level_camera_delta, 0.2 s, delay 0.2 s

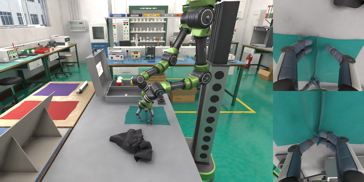R 80 619 1158, 0 100 0, -100 0 -1, 0, tips 0 -7 141, 12 8 144, -12 9 144. L 56 610 954, 0 100 -1, -100 0 7, 35, tips 0 27 145, 12 -25 146, -12 -25 146. Base. Camera 634, 0 39 92, 100 1 0

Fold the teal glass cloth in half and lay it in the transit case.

R500500500t500518490i500484493m500483492 L500493500500500500510t500505500i500494500m500495500
